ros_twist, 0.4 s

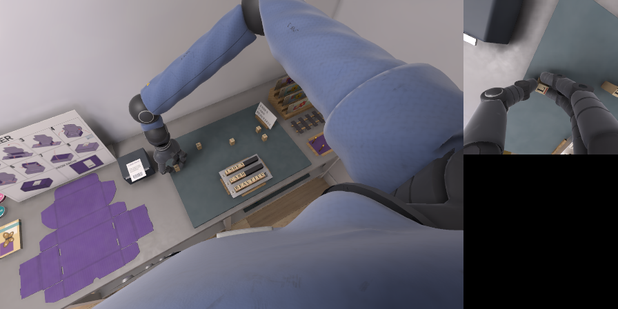R 597 80 50, 1 0 -100, 54 -84 1, 8, tips 0 -17 176, 15 8 177, -15 19 178. Head -19 60. Camera 121 -25 897, 46 -16 -87, -33 -95 0

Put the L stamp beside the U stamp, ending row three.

twist: {linear: {x: -0.039, y: -0.092, z: 0.083}, angular: {x: 0.00, y: 0.00, z: -0.40}}
gripper: {position: 0.000}
thumb: {thumb_x: 0.000, thumb_y: 0.000, thumb_z: 0.000}
index: {index_x: 0.000, index_y: 0.000, index_z: 0.000}
middle: {middle_x: 0.000, middle_y: -0.003, middle_z: 0.000}
head: {pan: 0.00, tilt: 0.00}
